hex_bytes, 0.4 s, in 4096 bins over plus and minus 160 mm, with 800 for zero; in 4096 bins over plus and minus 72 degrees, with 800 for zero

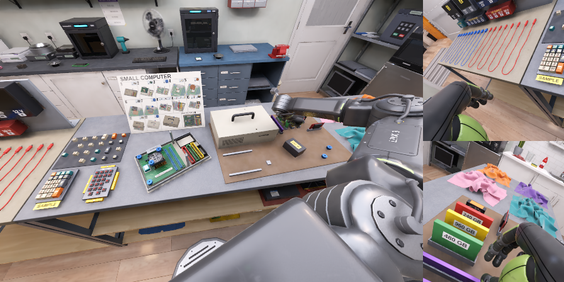R 397 486 565, 9 96 27, 97 -15 19, 16, tips 15 31 124, 24 62 125, 6 62 125, -10 40 66, -21 39 60. L -568 350 -11, 0 100 0, 89 0 -46, 96, tips 15 12 123, 21 -106 124, 4 -106 125, -13 -107 122, -28 -104 102. Base. Head -28 48. Camera 571, 0 74 67, 100 0 0

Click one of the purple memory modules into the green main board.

8197D48E4800800800D5F8008008008008008008008008008008008008008008008057F6804800800800000800800800800800800800800800800800800800800800800800800800800
